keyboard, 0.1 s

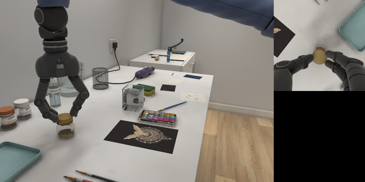R -208 261 546, 2 100 0, -94 2 -35, 32, tips 0 -27 175, 15 26 177, -15 27 178. Camera 338, 1 33 94, 100 -2 0

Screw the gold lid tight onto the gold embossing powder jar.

> a1 r11 x1 thumb 0 -1 -1 index 0 1 0 middle 0 2 0
